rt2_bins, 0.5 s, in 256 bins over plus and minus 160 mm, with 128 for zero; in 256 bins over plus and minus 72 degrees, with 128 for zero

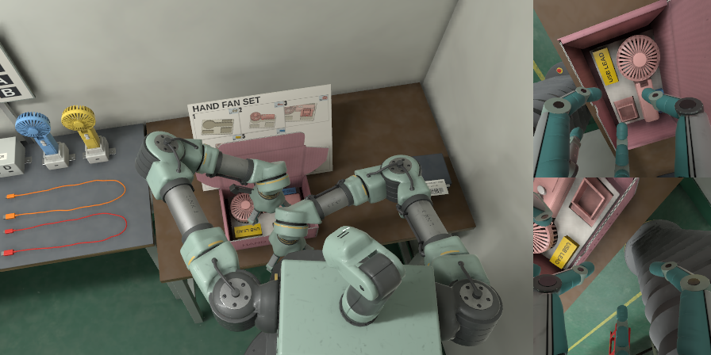R 278 124 927, 2 4 -100, -91 -41 -4, 88, tips 0 -52 147, 44 26 146, -45 26 146. L 404 185 931, 7 8 -99, 91 41 9, 65, tips 0 40 147, 35 -21 147, -35 -20 146. Base. Camera -200 151 2299, 46 2 -89, 5 -100 0

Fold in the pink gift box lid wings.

0 129 128 128 128 128 128 97 128 128 128 128 128 128 128 128 128 128 128 128 128 128 128 139 128 128 128 128 128 128 128 128 128 137 97 143
